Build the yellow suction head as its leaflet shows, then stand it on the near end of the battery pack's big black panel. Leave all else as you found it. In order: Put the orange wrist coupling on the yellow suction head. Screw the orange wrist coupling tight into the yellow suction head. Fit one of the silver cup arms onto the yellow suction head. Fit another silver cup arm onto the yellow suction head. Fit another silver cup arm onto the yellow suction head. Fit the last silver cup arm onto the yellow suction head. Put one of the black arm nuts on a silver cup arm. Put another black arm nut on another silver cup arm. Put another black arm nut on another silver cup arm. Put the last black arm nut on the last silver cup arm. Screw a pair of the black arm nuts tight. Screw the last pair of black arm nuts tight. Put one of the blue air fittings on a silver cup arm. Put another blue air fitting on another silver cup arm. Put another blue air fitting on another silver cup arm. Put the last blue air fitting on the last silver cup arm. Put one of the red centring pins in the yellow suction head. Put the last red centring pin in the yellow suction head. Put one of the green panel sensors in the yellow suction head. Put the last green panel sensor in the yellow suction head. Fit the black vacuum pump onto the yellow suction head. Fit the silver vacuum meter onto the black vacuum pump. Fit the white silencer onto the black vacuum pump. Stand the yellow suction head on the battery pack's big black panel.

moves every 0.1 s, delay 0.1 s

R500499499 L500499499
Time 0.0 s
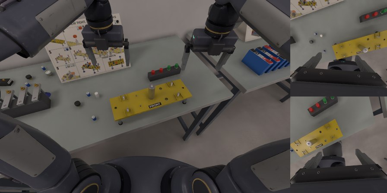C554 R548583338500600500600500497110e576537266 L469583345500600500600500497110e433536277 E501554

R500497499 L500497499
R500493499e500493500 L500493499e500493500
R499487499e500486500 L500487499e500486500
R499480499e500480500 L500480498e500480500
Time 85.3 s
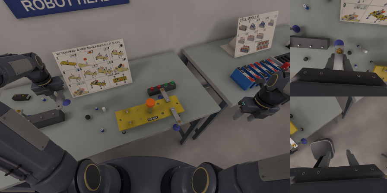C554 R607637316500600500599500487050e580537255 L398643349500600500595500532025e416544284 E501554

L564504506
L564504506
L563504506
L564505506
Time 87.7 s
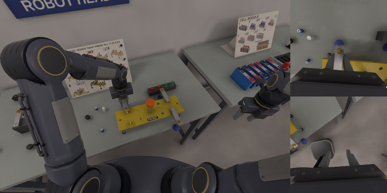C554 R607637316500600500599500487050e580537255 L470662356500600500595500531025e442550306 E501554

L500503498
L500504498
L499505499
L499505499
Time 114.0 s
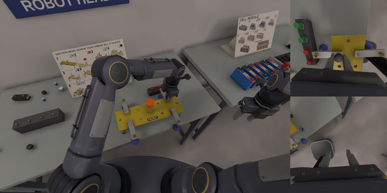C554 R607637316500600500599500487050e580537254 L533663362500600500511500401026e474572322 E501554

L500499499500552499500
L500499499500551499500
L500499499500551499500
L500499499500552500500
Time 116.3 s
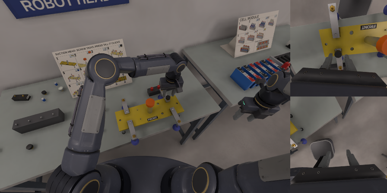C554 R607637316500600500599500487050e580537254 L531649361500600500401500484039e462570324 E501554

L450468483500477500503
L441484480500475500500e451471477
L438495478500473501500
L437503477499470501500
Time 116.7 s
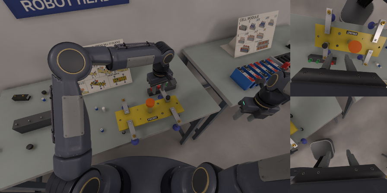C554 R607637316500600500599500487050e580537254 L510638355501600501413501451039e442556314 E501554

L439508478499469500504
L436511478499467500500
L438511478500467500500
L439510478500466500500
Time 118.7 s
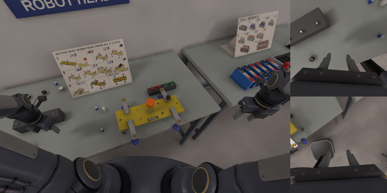C554 R607637316500600500599500487050e580537255 L383660312501600500599499488050e411542270 E501554

L441514479500477501500
L447515481500480501500
L454517483500484501500
L468517488500489500500
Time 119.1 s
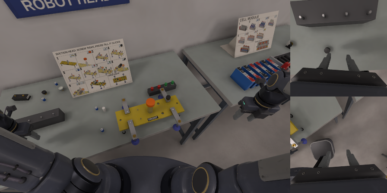C554 R607637316500600500599500487050e581537255 L356667303501600500597499525050e399552276 E501554

L483515493500493500500
L493509496
hold
hold
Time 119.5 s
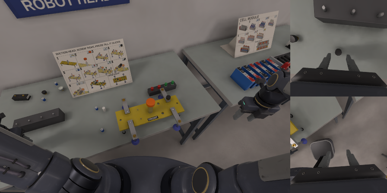C554 R607637316500600500599500487050e581537255 L349673300501600500594499534050e395555278 E501554

L501499500
L501501500
L501512499500500501500
L501523499
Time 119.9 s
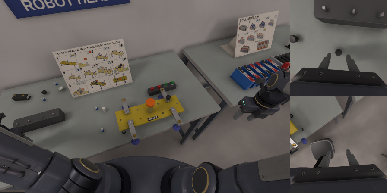C554 R607637316500600500599500487050e581537255 L349673300500600500594500534050e395556278 E501554

L500526499
L500522499
L501512499
hold
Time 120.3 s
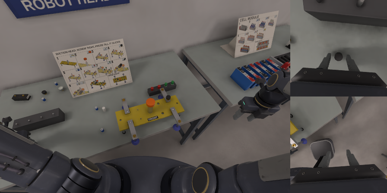C554 R607637316500600500599500487050e581537255 L349683300500600500594500534050e391561281 E501554

hold
L500499499500500500460
L500500499500500500460
L500500499500500500460
hold
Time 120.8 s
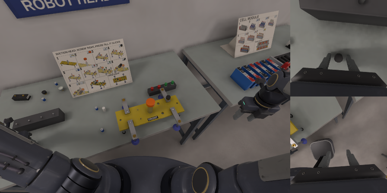C554 R607637316500600500599500487050e581537255 L349684300500600500594500534048e391562281 E501554

L501499499500500500460
hold
hold
hold
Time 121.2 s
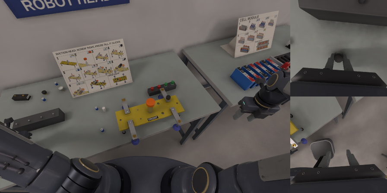C554 R607637316500600500599500487050e581537255 L349684300500600500594500534026e391562281 E501554

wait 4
L501499499
L502499499
hold
hold
hold
L501488500
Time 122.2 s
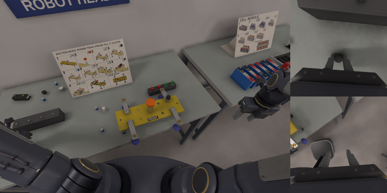C554 R607637316500600500599500487050e581537255 L350684300500600500594500534026e391561281 E501554

L505476500
L520468503500499500500
L536467506500498500500
L549471509500498500500
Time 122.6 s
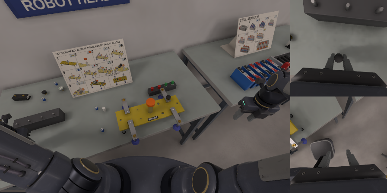C554 R607637316500600500599500487050e581537255 L357673302500600500594500535026e400552278 E501554

L555477511500498500500
L558483512500497500500
L559485511500496499500
L560487511500496499500
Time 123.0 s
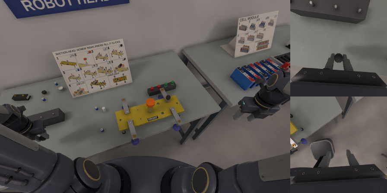C554 R607637316500600500599500487050e580537255 L378665306499600500592501538026e409544274 E501554

L559488511500496499500
L559489512500496500500
L560489512500496500500
L560489511500496499500
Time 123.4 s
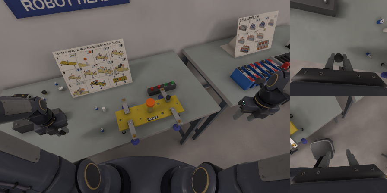C554 R607637316500600500599500487050e580537255 L403660311499600500590501543026e417539267 E501554

L558489511500496499500
L560488512500496499500
L559489512500496499500
L559489512500496499500
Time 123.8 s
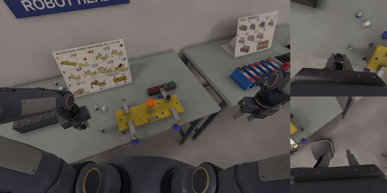C554 R607637316500600500599500487050e580537255 L428655316499600500588501548026e420537265 E501554

L560489512500496499500
L560490512500496499500
L560491512500496499500e512502528
L560494512500497499500
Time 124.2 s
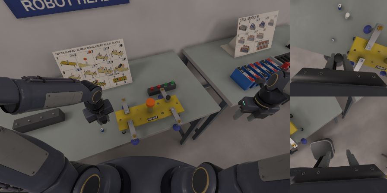C554 R607637316500600500599500487050e580537255 L457651322499600500584501554026e426538275 E501554

L559499512500497499500
L551508510
L539516507501498499500
L522520504
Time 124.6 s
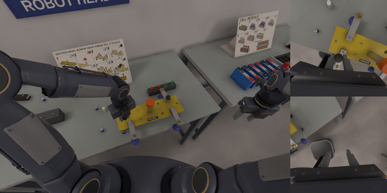C554 R607637316500600500599500487050e580537255 L476653325499600499583501556026e433539286 E501554

L507518501
L500511500
hold
hold
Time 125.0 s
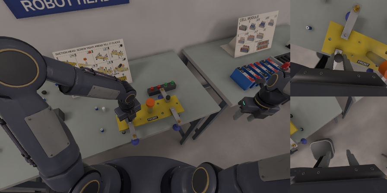C554 R607637316500600500599500487050e580537255 L480659326500600500582500557026e440542294 E501554

hold
hold
hold
L498500499
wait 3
L499500500
L499502500
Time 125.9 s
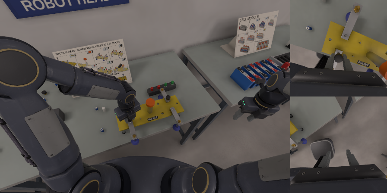C554 R607637316500600500599500487050e580537255 L480659326500600500582500557026e439542294 E501554

L498503500
L499504500
L499505499
L500506499
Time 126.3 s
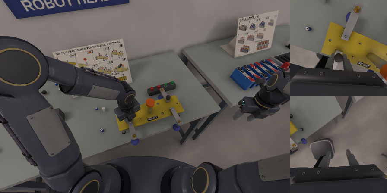C554 R607637316500600500599500487050e580537255 L480661327499600500582500557026e440543295 E501554

L500505499
L500504500
L499499499
L500499500
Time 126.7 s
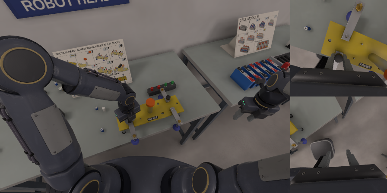C554 R607637316500600500599500487050e580537255 L480663327499600500582500557026e441543297 E501554

hold
hold
hold
hold
L500499500500503500500
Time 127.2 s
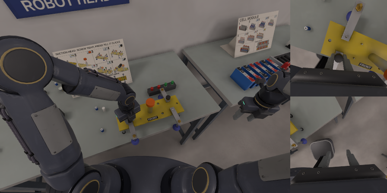C554 R607637316500600500599500487050e580537255 L480663327499600500582500557026e441543296 E501554

L500499500500521500500
L500500500500540500500
L500500500500551500500
L500500500500553500500
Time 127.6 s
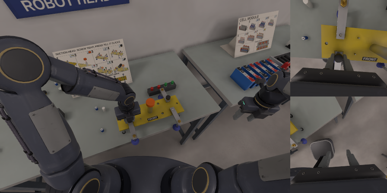C554 R607637316500600500599500487050e580537255 L480663327500600500598500522026e439544297 E501554

L500500500500552500500
L500500500500552500500
L500500500500551500500
L500500500500552500500
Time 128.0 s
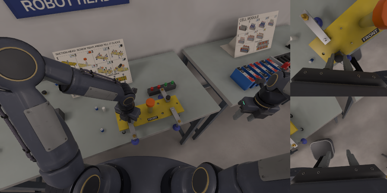C554 R607637316500600500599500487050e580537255 L480663327500600500586500449026e434546300 E501554

L500500500500553500500e485510508
L500500500500553500500
L500500500500552500500
L500500500500552500500
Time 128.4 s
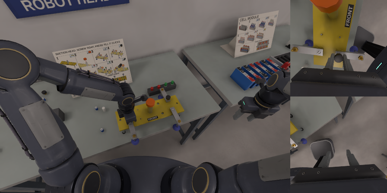C554 R607637316500600500599500487050e580537255 L480662327500600500518500402026e427550303 E501554

L500500500500551500500
L500500500500552500500
L500500500500552500500
L500500500500551500500e487512509
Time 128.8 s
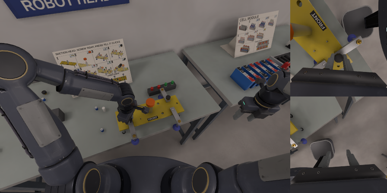C554 R607637316500600500599500487050e580537255 L480663327500600500446500416026e423554306 E501554

L500500500500552500500
L500500500500549500500
L500500500500531500500
L500500500500512500500
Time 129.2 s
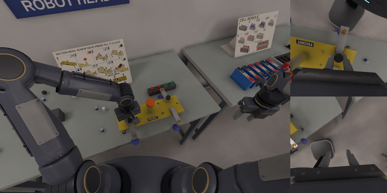C554 R607637316500600500599500487050e580537255 L480663327500600500407500462026e419558308 E501554

hold
hold
L500499499
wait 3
L500499499500500500513
hold
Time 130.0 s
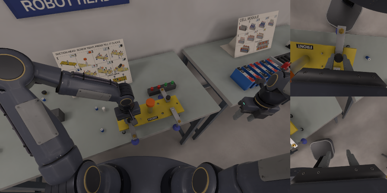C554 R607637316500600500599500487050e580537255 L480663326500600500406500467026e418559308 E501554

hold
hold
L499499499
L499490499500499500500
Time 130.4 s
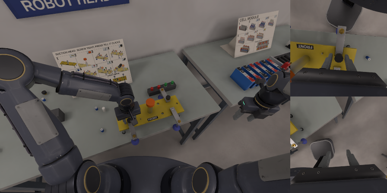C554 R607637316500600500599500487050e580537255 L480663326500600500406500467039e418558308 E501554

L497477499500498500500
L481472497500492500500
L460475492500485500500
L444483488500479500500
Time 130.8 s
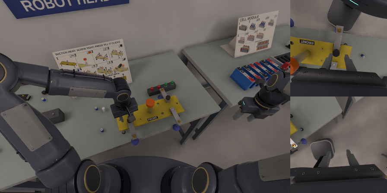C554 R607637316500600500599500487050e580537255 L474654326500600500409500459039e416554301 E501554

L437493487500476500503
L436500487499473500500
L435504487499470500504
L437505487500468500500
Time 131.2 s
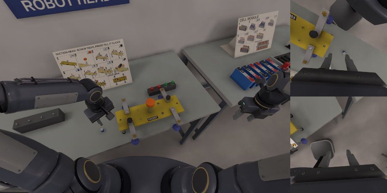C554 R607637316500600500599500487050e580537255 L448651321501600500430500429043e410544276 E501554

L436506487500466501500
L437506487500465501500
L437506487500464501504
L436506487500462501500
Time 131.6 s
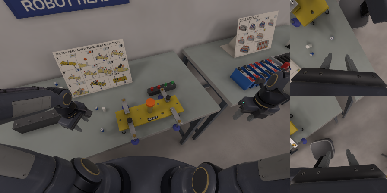C554 R607637316500600500599500487050e580537255 L418655316501600500481500402047e414539261 E501554

L437506487500461501500
L435507487499460501500
L436507488500461500503
L436507488500460500500
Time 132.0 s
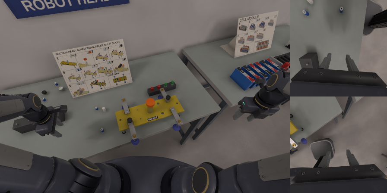C554 R607637316500600500599500487050e580537255 L390658311501600500539500408050e411541262 E501554

L437506487500461501500e479512504
L435506487499461501500e475515504
L437506487500462500500
L436507487500463500500
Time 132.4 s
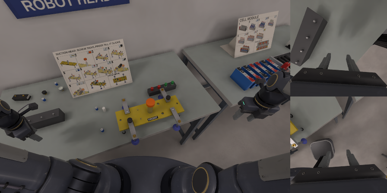C554 R607637316500600500599500487050e581537255 L363660306501600500583499444050e401548264 E501554

L437507487500464501500
L438507488500466501500
L437507488500468501500
L436508487500470501500
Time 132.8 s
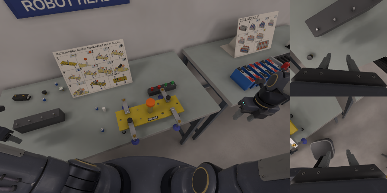C554 R607637316500600500599500487050e581537255 L340663301501600500599499486050e393555266 E501554

L437510488500473500500
L442512488500477500500
L449514489500481501500
L465514493500487501500
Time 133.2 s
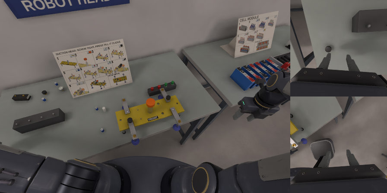C554 R607637316500600500599500487050e581537255 L312669296501600500597499526050e377576271 E501554

L479514496500492501500
L490509498500496501500
hold
L500499499
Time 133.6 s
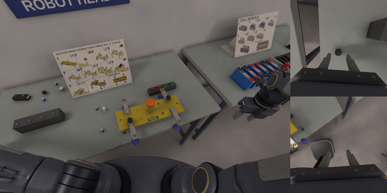C554 R607637316500600500599500487050e581537255 L306673295501600500594499534050e374584272 E501554

hold
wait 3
L502498499
hold
hold
